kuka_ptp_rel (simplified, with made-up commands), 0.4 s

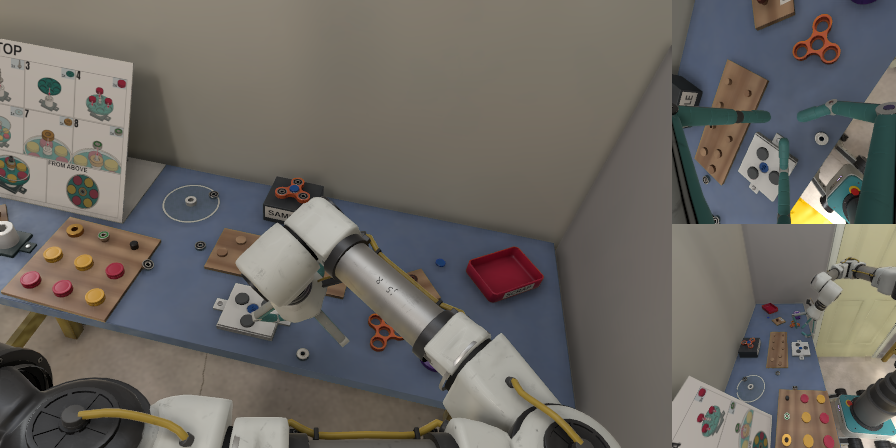R joints 84 76 -80 135 -120 81 61, 470 -278 835, 45 -8 -89, -89 0 -45, 39, tips 0 -26 168, 23 13 167, -23 13 168. Torso joints 261. Base. Camera -39 -403 1573, 70 15 -70, 28 -96 8

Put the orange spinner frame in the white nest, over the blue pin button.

PTP_REL {A1 -1.76, A2 7.48, A3 1.13, A4 -6.65, A5 3.69, A6 -4.53, A7 -7.57}
GRIP(40.0)
